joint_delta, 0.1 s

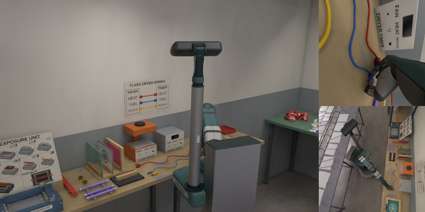R joints 21 63 86 -19 -51, 700 -267 1, 18 -57 -80, 96 29 0, 2, tips 17 34 107, 18 58 108, 6 43 74. Torso joints 704. Base. Camera -1131 736 936, 91 -33 -26, -34 -94 1

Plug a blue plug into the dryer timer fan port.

R500502500500499498t502511493i503489493m500500497 B500500500
